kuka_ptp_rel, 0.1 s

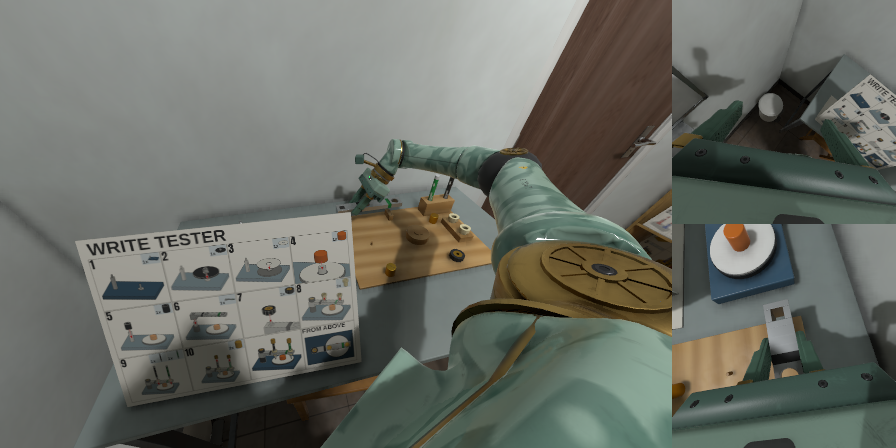R joints 81 72 -89 63 -73 79 -103, 511 -499 71, 30 51 -81, 86 -51 0, 34. L joints 67 119 -17 130 -87 86 0, 320 390 409, 68 -9 -73, -8 -100 5, 110. Torso joints 356. Base. Head -43 41. Camera 121 -58 502, 56 -51 -65, -68 -73 0

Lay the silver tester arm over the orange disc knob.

R: PTP_REL {A1 0.91, A2 -1.38, A3 0.37, A4 1.62, A5 -1.35, A6 -0.95, A7 3.81}
R: GRIP(0.0)
L: PTP_REL {A1 0.12, A2 0.06, A3 -0.02, A4 0.05, A5 0.06, A6 0.04, A7 -0.02}
